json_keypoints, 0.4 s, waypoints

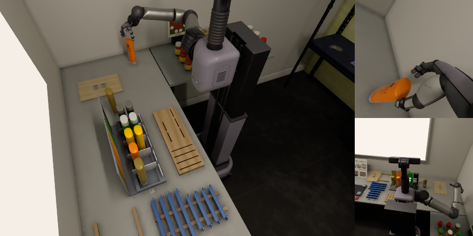R 314 -562 178, 0 0 -100, 57 -82 0, 62, tips 13 2 105, 20 77 105, 5 76 105, -8 34 55. Base. Camera 495 666 955, -24 -55 -80, -93 37 1
{"arm": {"points": [314.6, -562.1, 298.0, 290.9, -528.7, 178.0, 337.3, -596.1, 177.9], "thumb": [13.0, 2.3, 104.6], "index": [20.1, 76.9, 105.3], "middle": [5.1, 76.4, 105.2], "ring": [-8.1, 34.1, 55.4]}, "base": [0.0, 0.0, 0.000]}

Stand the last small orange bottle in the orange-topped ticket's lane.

{"arm": {"points": [314.3, -562.7, 264.3, 289.4, -529.4, 144.3, 337.9, -596.3, 144.2], "thumb": [13.0, 1.6, 104.5], "index": [20.1, 77.5, 105.3], "middle": [5.1, 76.9, 105.2], "ring": [-8.2, 34.1, 55.5]}}
